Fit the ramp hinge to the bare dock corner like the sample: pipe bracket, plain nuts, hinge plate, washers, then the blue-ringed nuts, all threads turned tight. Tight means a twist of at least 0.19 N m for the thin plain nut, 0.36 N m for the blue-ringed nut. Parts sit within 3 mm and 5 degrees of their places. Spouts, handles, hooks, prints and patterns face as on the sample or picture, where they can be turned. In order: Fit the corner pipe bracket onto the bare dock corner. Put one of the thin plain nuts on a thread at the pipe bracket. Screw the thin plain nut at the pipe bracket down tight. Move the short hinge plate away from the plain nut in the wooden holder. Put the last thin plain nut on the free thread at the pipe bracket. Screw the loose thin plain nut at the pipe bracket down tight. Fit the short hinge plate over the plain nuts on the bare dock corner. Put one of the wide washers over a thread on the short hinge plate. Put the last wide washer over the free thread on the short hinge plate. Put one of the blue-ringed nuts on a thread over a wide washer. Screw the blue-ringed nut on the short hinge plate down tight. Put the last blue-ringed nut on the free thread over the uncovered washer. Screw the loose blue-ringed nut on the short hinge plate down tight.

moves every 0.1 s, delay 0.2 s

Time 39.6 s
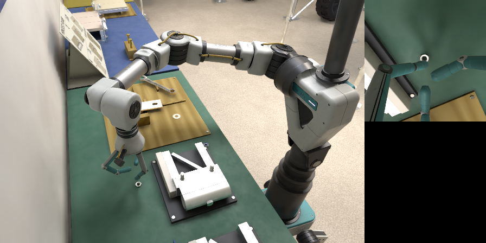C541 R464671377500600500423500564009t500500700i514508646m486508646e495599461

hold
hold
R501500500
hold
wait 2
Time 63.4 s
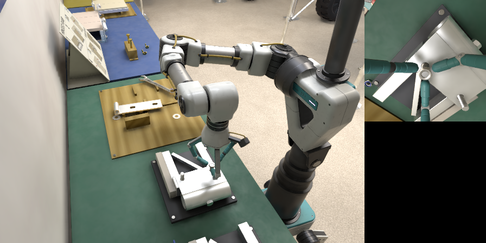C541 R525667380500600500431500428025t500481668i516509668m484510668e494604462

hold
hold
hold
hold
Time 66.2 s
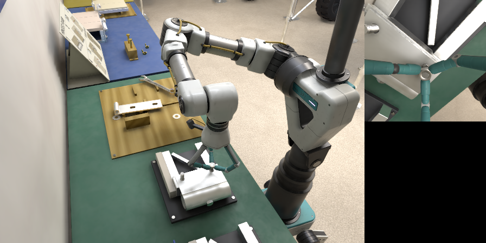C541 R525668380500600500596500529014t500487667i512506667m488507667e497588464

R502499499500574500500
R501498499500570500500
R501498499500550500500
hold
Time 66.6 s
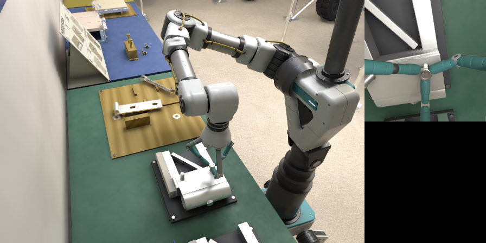C541 R525668380500600500583500444014t500487667i512506667m488507666e499583464

hold
hold
hold
Rm508494496
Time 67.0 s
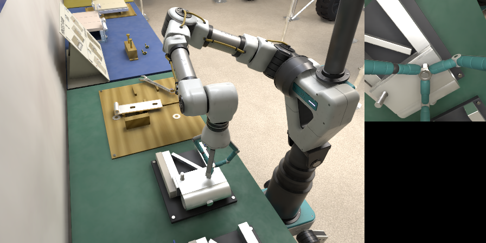C541 R525668380500600500568500427014t500487667i512506667m488507667e499581464

hold
hold
R501497499
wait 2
R501498499500498500500t500504498i495497497m504497497
R502498499500492500500t500500499i499500500m501500500
R502498499500476500500t500499500i501500500m499500500
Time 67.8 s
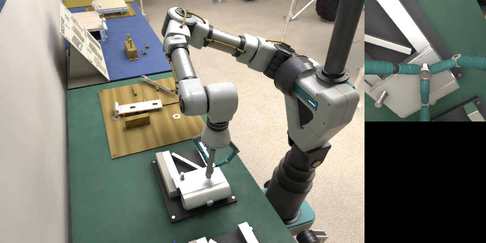C541 R525668380500600500569500427014t500487667i512507667m488506667e499582464

R501498499500459500500t500499500i501501500m499501500e498507501
R501498499501443500500t500498499i502501499m498501499
R501499499501433500500t500498499i502501499m498502499
R502500499500428500500t500497500i503501500m498502500
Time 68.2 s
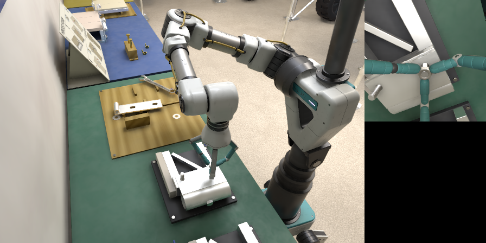C541 R525667380500600500588500453018t500484667i513508668m486507667e499583464

R501500500500426500500t500498500i502501500
R501499500500426500500t500499500i501500500
R502499500500426501500i501500500m499500500e497513501
R501499499500426501500t500500501m499501500
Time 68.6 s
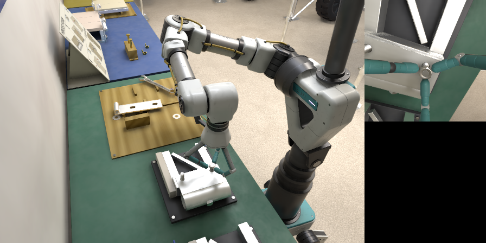C541 R525667380500600500593500536024t500481667i516509668m484509667e497590464

R501499499500425500500
R501499499500425500500
R501499499500425500500
R501499500500426500500e498511501
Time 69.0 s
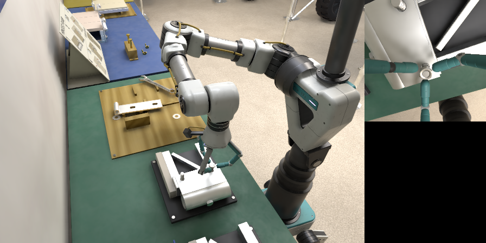C541 R525667380500600500530500595025t500481667i517509668m483510667e496594463

R502499500500426500500
R502499499500426500500
R501499499500426500500
R501499499500425500500e499510500
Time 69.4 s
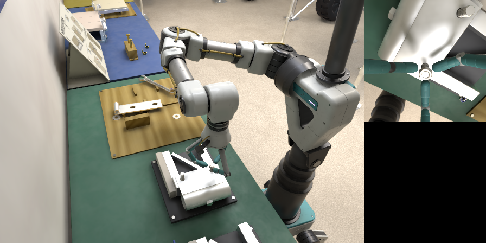C541 R525667380500600500445500583026t500481667i517509668m483510667e495598463

R501499499500425500500
R501499500500425500500
R502500500500426500500
R501500499500426500500
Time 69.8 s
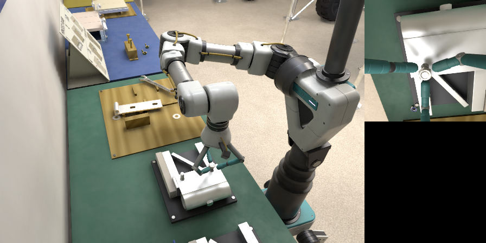C541 R525667380500600500400500508026t500481667i517509668m483510667e495601463

R501499499500426501500e499507500
R501499499500426501500
R501498500500430501500
R501499500501450500500
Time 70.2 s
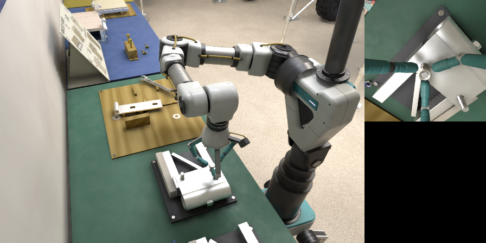C541 R525667380500600500431500428026t500481667i517509668m483510667e494604462

R501499500501474500500
hold
hold
R502499499
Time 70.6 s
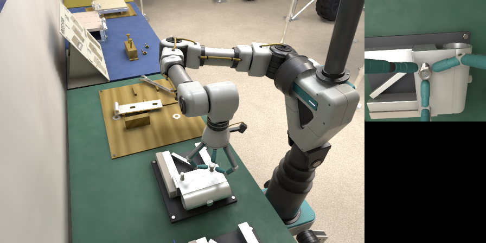C541 R525667380500600500479500402026t500481667i517509668m483510667e494606462

Rt500503500i497499500m502499500
R501500499500503500500t500505500i495498500m504498500
R501500499500508500500t500505500m504498500
R501500500500524500500t500505500i496497500m504497500
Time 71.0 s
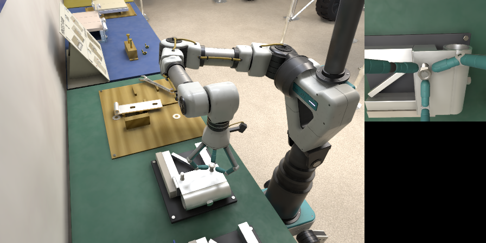C541 R525667380500600500479500402020t500484667i514508668m485509667e494606462

R501499499500541500500t500499500i496497500m504497500
R501499499500557500500t500502498i497499498m502498498e501493504
R501500499500567500500t500506496i494497496m505497496
R502500500500572501500t500510495i491496494m508495494
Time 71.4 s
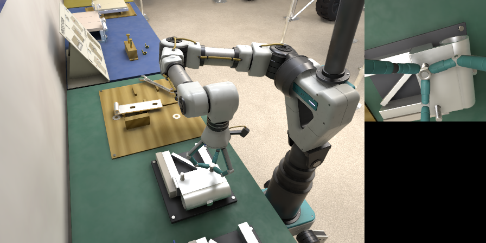C541 R525667380500600500441500419016t500485668i512506668m488507668e494605462

R502499500500574501500
R501499499500574500500t500507496i491495495e501492503
R501499499500575500500
R501499499500575500500
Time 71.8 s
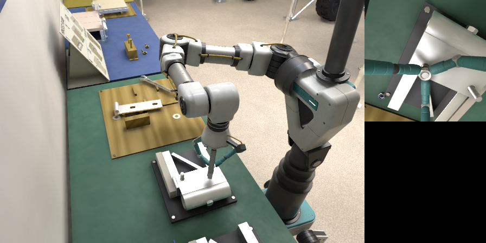C541 R525668380500600500400500493014t500487666i511507667m488508666e495602462

R502499500500575501500
R502499500500574501500e501490505
R502499500500574501500
R502499500499574500500
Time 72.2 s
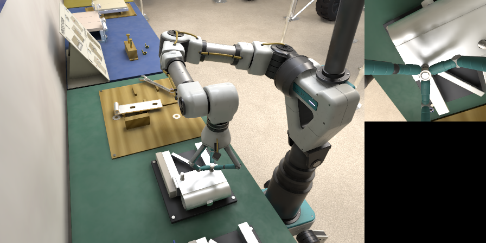C541 R525668380500600500433500574014t500487666i511507667m488508666e495599463

R502499499500575500500
R502499499500575500500e503487502
R502499499500574500500
R502498499500574501500
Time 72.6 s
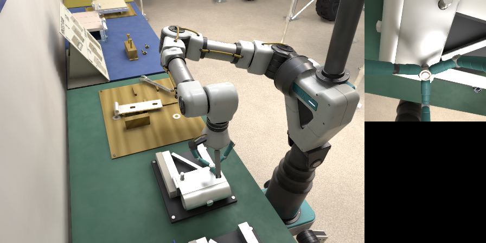C541 R525668380500600500516500599014t500487666i511507667m488508666e496595463

R502499499500574501500
R502499499500575501500
R502499499500575500500e504486501
R502499499500575500500
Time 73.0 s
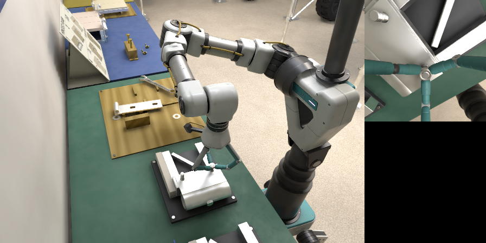C541 R525668380500600500587500550014t500487666i511507667m488507666e497590464

R502499499500574500500
R502499499500574501500
R502499499500570501500
R502499499500550500500
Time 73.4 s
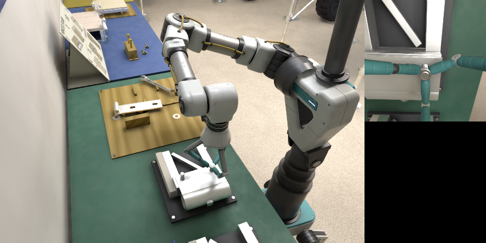C541 R525668380500600500593500463014t500487666i511506667m488507666e498585464

R502499498500526500500
R501499499
hold
hold
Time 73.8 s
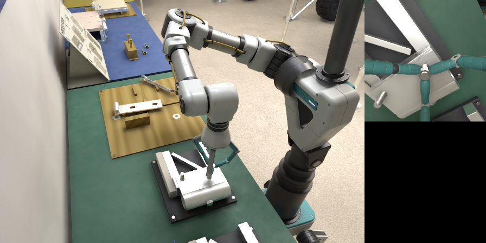C541 R525668380500600500568500427014t500486667i511506667m488507666e499582464

R501499499500497500500t500505498i493496496m506496497
R501498499500491500500t500502499i498499499m502499499
R501499499500476500500t500499500i501500500m499500500
R501499499501459500500t500499500i501501500m499501500e497509501
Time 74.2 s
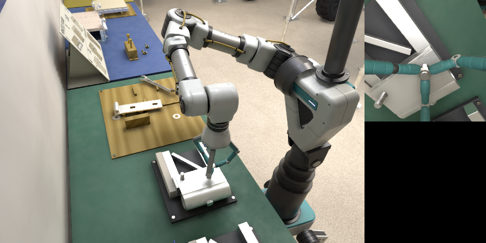C541 R525668380500600500570500429015t500486667i511506667m488507667e499583464

R501499499501443500500t500498500i501501500m499501500
R501499499500433500500t500498500i502501500m498502500
R501499499500428500500t500497500i503501500
R501499499500426500500t500498499e496514502
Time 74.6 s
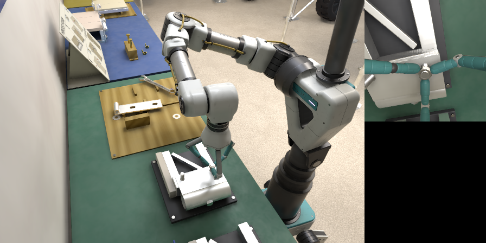C541 R525668380500600500598500481020t500483667i513508667m486508667e498586463

R501499499500425501500t500499499i501500499
R502499499500425501500i501500500
R501499500500425500500t500500501m499500500
R501499500500426500500
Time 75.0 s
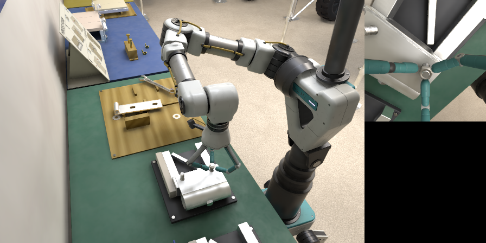C541 R525668380500600500576500565024t500481666i515509667m485509667e496591463

R501499500500426500500e498512502
R502500499500426500500i501501500
R502499499500425500500m500501501
R502500499500425500500
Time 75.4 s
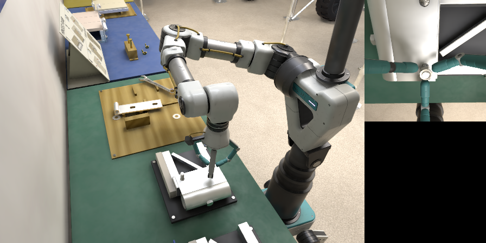C541 R525668380500600500497500600025t500481667i516509667m484509667e496595463

R500499500500426500500
R501499500500426501500e499509500
R501499500500426500500
R502499499500425500500
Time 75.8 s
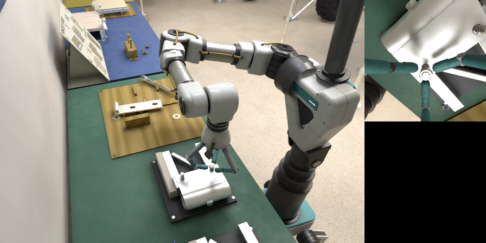C541 R525668380500600500420500560026t500481667i517510667m484510668e495600463

R501499499500425500500
R501499499500425500500e499508500
R501499499500426500500
R501499499501426500500
